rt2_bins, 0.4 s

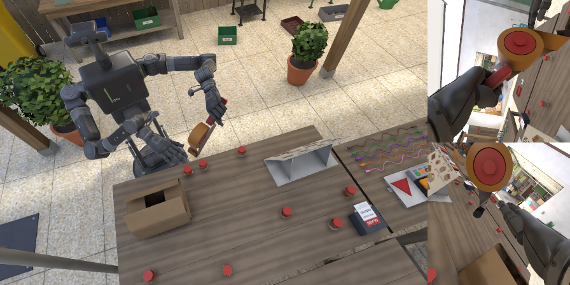R 581 77 383, 33 15 -93, 84 39 37, 29, tips 55 104 75, 27 143 97, 5 153 102, -18 145 98, -40 123 86. L 612 337 503, 68 28 -68, -66 65 -39, 0, tips 23 -61 109, 22 -70 129, 5 -29 85, -8 -25 78, -19 -27 81. Base. Camera 1135 19 1281, -48 24 -84, 52 86 -5

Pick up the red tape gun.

0 128 129 128 128 128 128 177 128 128 128 128 128 128 128 128 128 128 128 128 128 128 128 159 133 201 201 124 57 255 128 128 128 128 128 128 128 128 128 128 128 128 128 128 128 128 128 128
